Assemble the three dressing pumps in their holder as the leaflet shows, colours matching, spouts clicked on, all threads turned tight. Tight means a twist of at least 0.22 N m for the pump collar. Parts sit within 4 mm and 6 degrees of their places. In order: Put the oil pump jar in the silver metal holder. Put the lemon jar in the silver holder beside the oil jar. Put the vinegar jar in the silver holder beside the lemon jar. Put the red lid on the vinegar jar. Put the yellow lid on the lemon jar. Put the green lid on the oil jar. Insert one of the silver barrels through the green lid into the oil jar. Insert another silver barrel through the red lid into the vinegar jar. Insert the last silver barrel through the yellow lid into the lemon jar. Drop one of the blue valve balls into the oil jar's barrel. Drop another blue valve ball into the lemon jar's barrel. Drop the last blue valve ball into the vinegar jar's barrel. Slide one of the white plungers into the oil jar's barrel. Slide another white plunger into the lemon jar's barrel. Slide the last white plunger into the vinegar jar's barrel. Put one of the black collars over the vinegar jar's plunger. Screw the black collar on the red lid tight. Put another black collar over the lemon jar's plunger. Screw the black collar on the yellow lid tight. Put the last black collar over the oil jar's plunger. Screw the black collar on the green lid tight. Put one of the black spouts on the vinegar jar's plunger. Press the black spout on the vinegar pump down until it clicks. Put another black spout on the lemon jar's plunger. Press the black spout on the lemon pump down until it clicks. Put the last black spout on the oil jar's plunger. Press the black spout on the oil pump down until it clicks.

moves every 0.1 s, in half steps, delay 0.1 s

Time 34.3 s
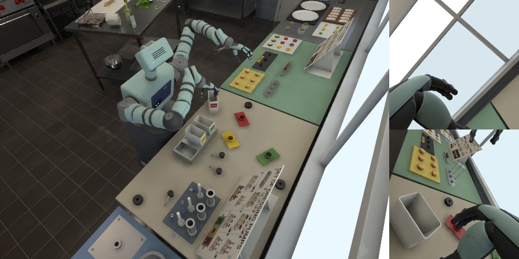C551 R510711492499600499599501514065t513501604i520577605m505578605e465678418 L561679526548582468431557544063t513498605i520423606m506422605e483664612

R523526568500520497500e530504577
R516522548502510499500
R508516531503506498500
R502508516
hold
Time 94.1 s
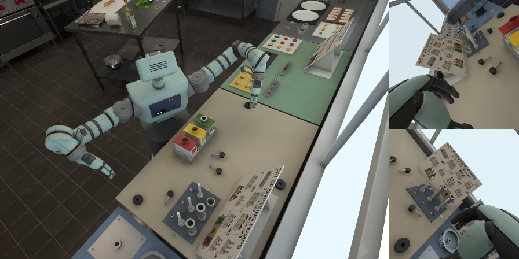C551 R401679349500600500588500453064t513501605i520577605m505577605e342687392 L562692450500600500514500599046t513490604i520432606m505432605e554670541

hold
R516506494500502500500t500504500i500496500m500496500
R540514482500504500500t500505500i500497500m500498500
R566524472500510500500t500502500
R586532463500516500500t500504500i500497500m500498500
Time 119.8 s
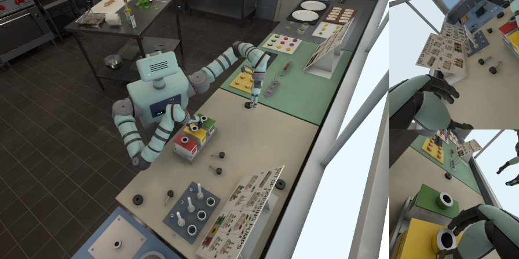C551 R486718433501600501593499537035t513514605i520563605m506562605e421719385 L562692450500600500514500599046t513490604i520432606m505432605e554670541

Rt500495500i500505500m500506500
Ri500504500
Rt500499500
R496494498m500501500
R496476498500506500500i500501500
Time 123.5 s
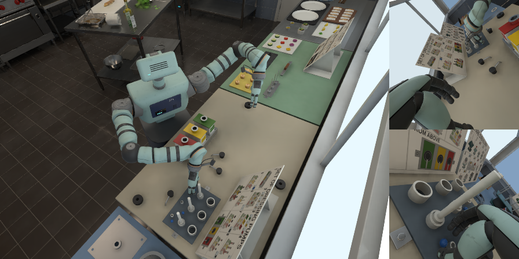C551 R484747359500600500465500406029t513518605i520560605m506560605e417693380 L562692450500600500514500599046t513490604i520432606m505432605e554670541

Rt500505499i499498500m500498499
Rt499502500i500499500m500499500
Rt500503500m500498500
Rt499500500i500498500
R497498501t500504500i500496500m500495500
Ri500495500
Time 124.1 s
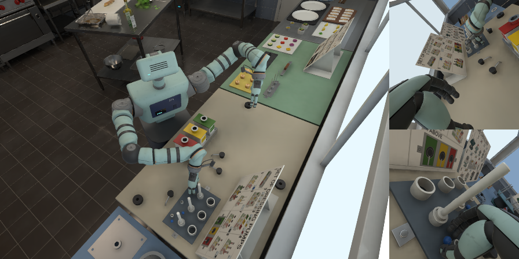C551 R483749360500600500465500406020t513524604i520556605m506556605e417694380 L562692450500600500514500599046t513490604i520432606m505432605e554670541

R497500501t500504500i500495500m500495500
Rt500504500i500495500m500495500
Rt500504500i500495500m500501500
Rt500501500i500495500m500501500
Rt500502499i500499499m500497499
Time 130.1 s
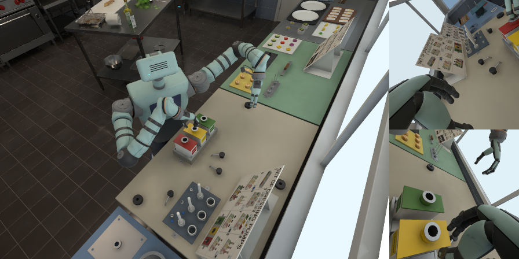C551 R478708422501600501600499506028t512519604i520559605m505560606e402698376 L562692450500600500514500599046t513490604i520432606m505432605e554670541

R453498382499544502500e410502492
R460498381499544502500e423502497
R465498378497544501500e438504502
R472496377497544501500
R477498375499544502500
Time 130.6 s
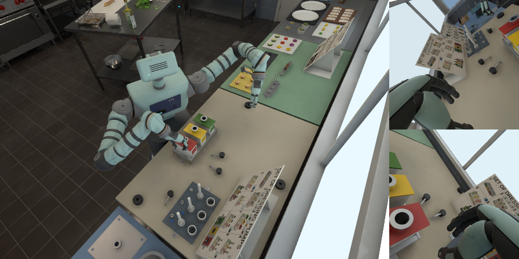C551 R468708392501600501595500469028t512519604i520559605m505560606e385699375 L562692450500600500514500599046t513490604i520432606m505432605e554670541

R486498374497544501500
R492500375498542499500e504508500
R500504374498540499500e520514498
R508512375497536501500e534514497
R514532386496530500500e539524499
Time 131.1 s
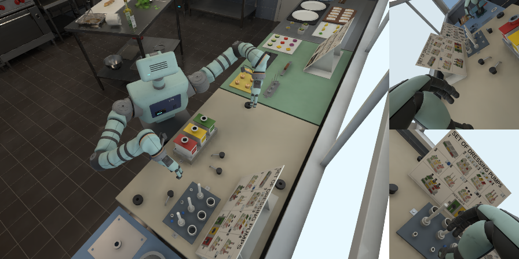C551 R465708357500600501575501434028t512519604i520559605m505560606e382699375 L562692450500600500514500599046t513490604i520432606m505432605e554670541

R516556400496522498500
R514576428496512498500
R509586454
R504580476
R500568489
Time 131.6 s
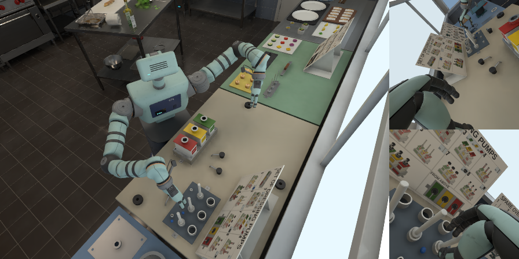C551 R469727333500600501564500423028t512519604i520560605m505560606e390711376 L562692450500600500514500599046t513490604i520432606m505432605e554670541

R499550497
R498534499
R499516502500500500500
hold
hold
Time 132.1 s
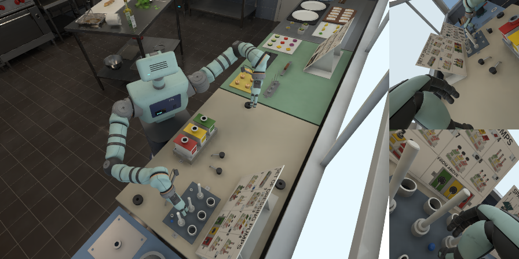C551 R470737332500600500564500423028t512519604i520560605m505560606e389716377 L562692450500600500514500599046t513490604i520432606m505432605e554670541

R497496501
R497498501t500503500i500497500m500497500
R497510501t501504500i500498500m500498500
R497524501t501508499i499496500m500496499
R498536499t500501500i500499500m500499500
R498542499t500504499i500497499m500497499
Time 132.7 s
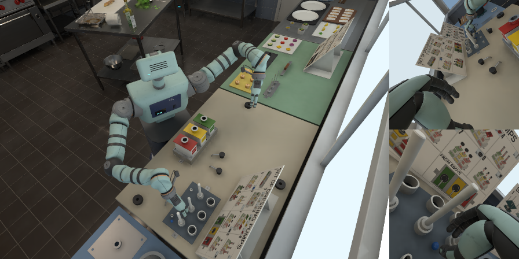C551 R470743331500600500563500423019t513525604i520556605m505557605e389719378 L562692450500600500514500599046t513490604i520432606m505432605e554670541

R499536502t500498500i501500500m501500500
R497526503i500501500
R497512503
hold
hold
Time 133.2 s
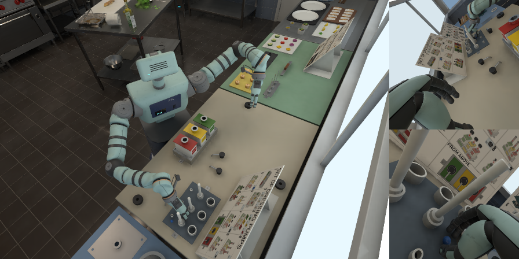C551 R470749332500600500563500423021t513523604i520557605m506556605e388722379 L562692450500600500514500599046t513490604i520432606m505432605e554670541

hold
Rt500504500i500496500m500495500
R497498501
R497500501i500496500m500495500
Rt500503500i500496500m500495500
Ri500496500m500495500
Rt500503500i500495500m500495500
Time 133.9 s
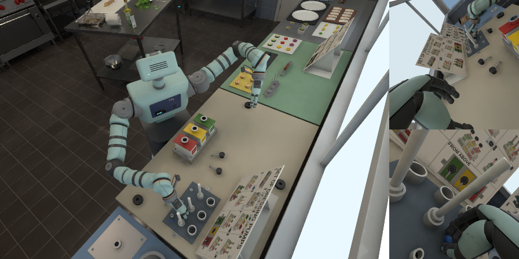C551 R470750331500600500563500423011t513527604i520551605m506550605e388722379 L562692450500600500514500599046t513490604i520432606m505432605e554670541

Rt500498500i500495500m499500500
Rt500501500i500499500m499499500
Rt500506499i499499499m499497499
Rt501510498i499498499m500495498
R497494501t500506498i500499499m500497498
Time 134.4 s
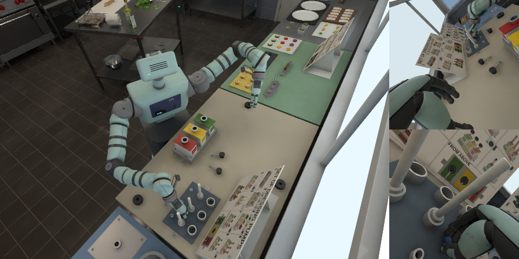C551 R470749331500600500563500423009t513527604i520548605m505548606e388722379 L562692450500600500514500599046t513490604i520432606m505432605e554670541

R497474501i500497499
R495446507500498500500t500506498
R482420521500492500500m500497499
R469406537500488500500t501507498i499496499m500496499
R456408557500486500500t501508498
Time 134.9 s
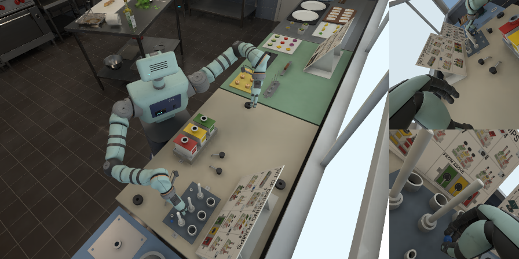C551 R467737334500600500567500425007t513528604i520549605m505547605e384715377 L562692450500600500514500599046t513490604i520432606m505432605e554670541

R445420572500486500500t501509497i499495498m500495498
R441432581502484501500t501510497
R441442588502482501500
R442450595502482501500
R444456600504480502500e441468516
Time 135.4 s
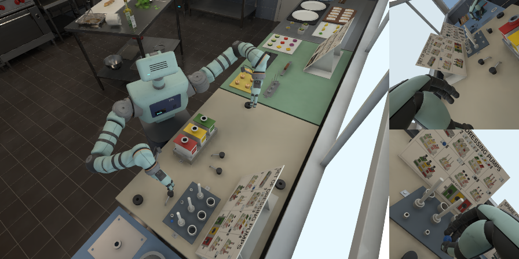C551 R453718356501600498577498436007t513528604i521548605m506547605e366704379 L562692450500600500514500599046t513490604i520432606m505432605e554670541

R451462605504478502500e449470517
R461468612504476502500e456468516
R476474616504472502500e476470509
R494478617504472502500e503474499
R519484614504472502500
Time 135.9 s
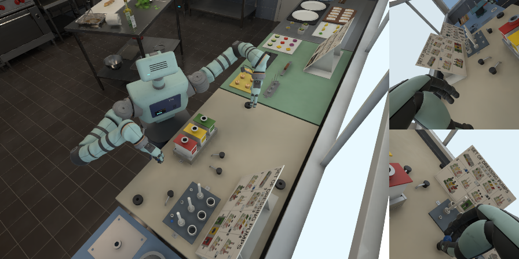C551 R443709386501600498589499455007t513528604i521548605m506547605e357696382 L562692450500600500514500599046t513490604i520432606m505432605e554670541

R539490612502472501500
R557494605502474501500
R572496596503476499500e621484471
R583498586503480499500e637492480
R590502580503482499500
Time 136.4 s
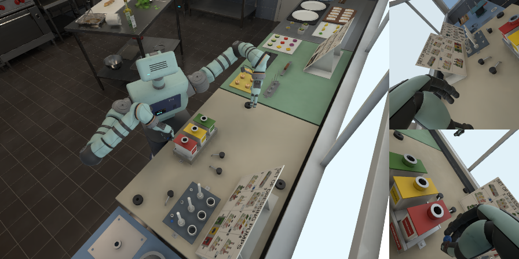C551 R456708412500600499597500476007t513528604i521548605m506547605e377690376 L562692450500600500514500599046t513490604i520432606m505432605e554670541

R591506572503486499500
R588510564501490498500e619504516
R574518551e598516520
R557526540
R535528524
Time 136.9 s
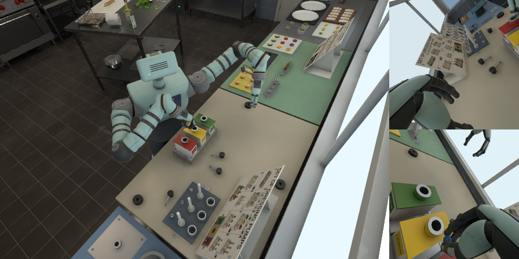C551 R481712431499600499599501486007t513528604i521548605m506547605e414688379 L562692450500600500514500599046t513490604i520432606m505432605e554670541

R517526512
R504514506
hold
hold
R499498502t501507498i499497499m499496498
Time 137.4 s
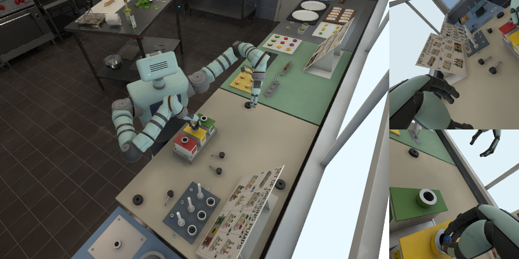C551 R485717433500600500599500486007t513528604i521548605m506547605e417691380 L562692450500600500514500599046t513490604i520432606m505432605e554670541

R502498501t500502499i500499499m500499499
Rt500499500i500501500m500501500
R497494501t500499500i500501500m500502500
R497492503t500498500i500502500m500502500
Rt500498500i500503500m500502500
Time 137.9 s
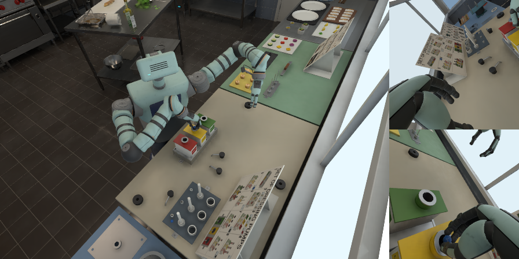C551 R486716433500600500599500487010t513527604i521550605m505548605e418691380 L562692450500600500514500599046t513490604i520432606m505432605e554670541

R497496501t500495500i500506500m500507500
Rt500496500m500508500
Rt500498500m500506500
Ri499502500
hold
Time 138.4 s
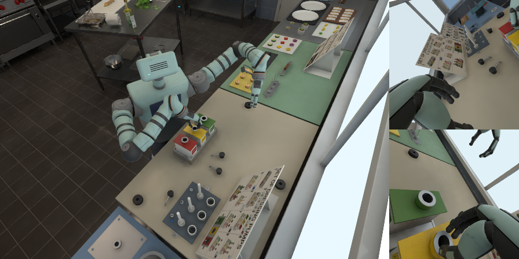C551 R486716433500600500599500487021t513522604i521556605m506557605e418691380 L562692450500600500514500599046t513490604i520432606m505432605e554670541

hold
R486478496
R470460489
R436462473500504500500e436482481
R402472454500508500500e395492475
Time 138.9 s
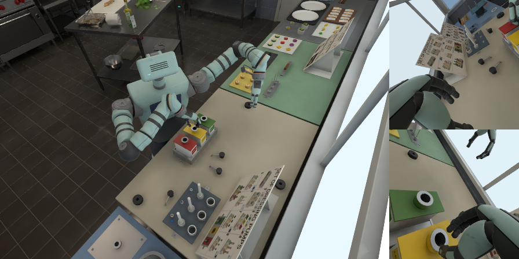C551 R483712432500600500599500486022t513522604i520557605m506557605e414687379 L562692450500600500514500599046t513490604i520432606m505432605e554670541

R387482439500512500500e365500479
R384490431501514503500e349510492
R390494422501518503500e344518509
R400498414499522502500e346524525
R412500400499524502500e363530540
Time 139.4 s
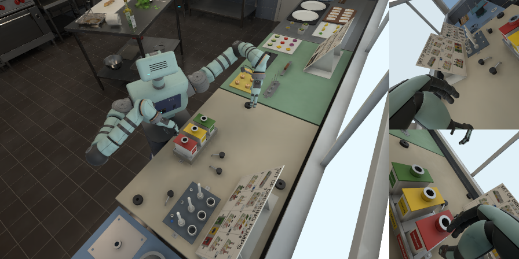C551 R454708415501600500597499475022t513522604i520557605m506557605e377689376 L562692450500600500514501599046t513490604i520432606m505432605e554670541

R426500388501526503500
R444504381501528503500
R463508373498530504500
R484516369497532503500e492528503
R502522368497532501500e521538487
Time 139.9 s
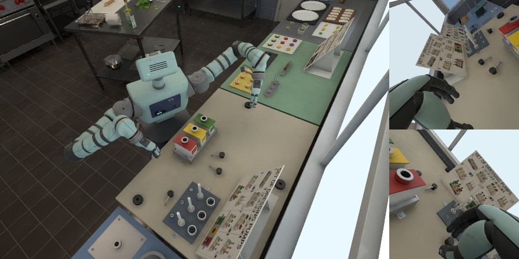C551 R437709380500600501586500449022t513522604i520557605m506557605e350697386 L562691450500600500514500599046t513490604i520432606m505432605e554670541

R517532373497528501500e543542477
R530540378497526501500e557546472
R542548385496524500500
R549556390496520500500
R550560404496516498500
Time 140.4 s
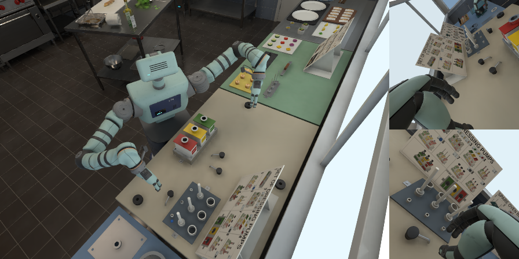C551 R444720345500600501571501430022t513522604i520557605m506557605e365709379 L562692450500600500514500599046t513490604i520432606m505432605e554670541

R547558416496514498500
R538552431496510500500
R532546446496506500500
R523534462
R515522476498502499500
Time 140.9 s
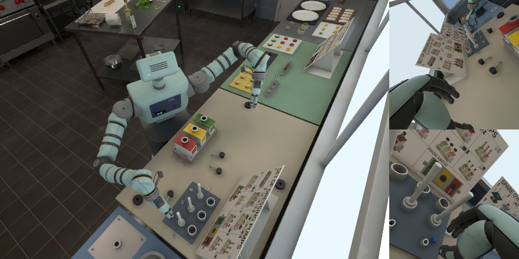C551 R456735325500600501564501423022t513522604i520557605m506557605e380715377 L562692450500600500514500599046t513490604i520432606m505432605e554670541

R507510488
hold
hold
hold
R497512501498500499500i500501500
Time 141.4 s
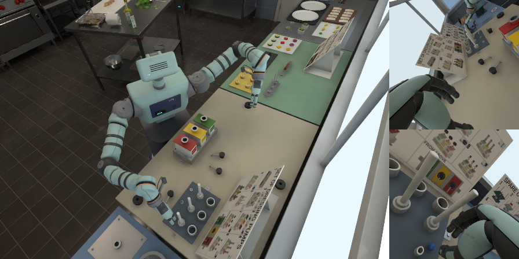C551 R457737323500600500564500423022t513522604i520557605m506557605e382716377 L562692450500600500514500599046t513490604i520432606m505432605e554670541

R499526502t500504499i500499500m500498499
R499536502t499500500m500499500
R500542504t500502500i500499500m500498500
R498538504t500505499i500498499m500497499
R497526501t500499500i500500501m500501500
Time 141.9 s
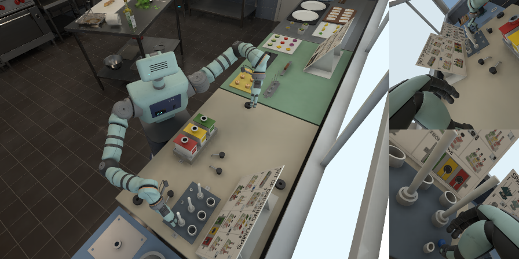C551 R458746323500600500564500423019t513524604i520556605m506555605e381720378 L562692450500600500514500599046t513490604i520432606m505432605e554670541

R499512502t500497501i500501501
Rm500502501
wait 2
R497498501t500503500i500496500m500497500
Rt500506500i500494500m500495500
R497500501t500506500i500494500m500494500
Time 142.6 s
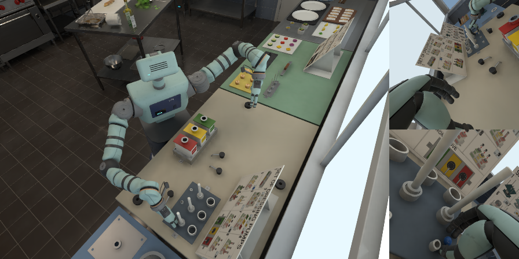C551 R458749323500600500564500423018t513524605i520554606m506555605e381723379 L562692450500600500514500599046t513490604i520432606m505432605e554670541

Rt500505500i500493500m500494500
Rt500505500i500493500m500494500
Rt500501500m500498500
Rt500505498i500497498m500498498
Rt501510496i499496497m499497497
